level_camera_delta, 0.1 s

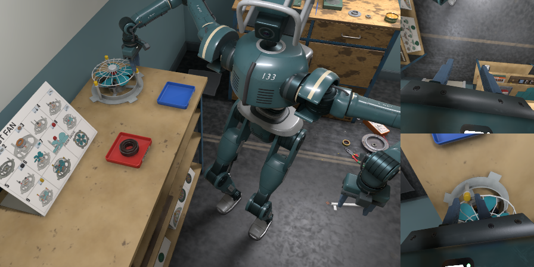R -322 930 1249, 0 100 0, -26 0 -96, 34. L 438 869 468, 0 100 0, 92 0 -40, 60. Base. Camera 1065, -1 75 66, 100 2 0

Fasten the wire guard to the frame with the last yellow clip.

R521474483500500500526 L500500500 B500500500
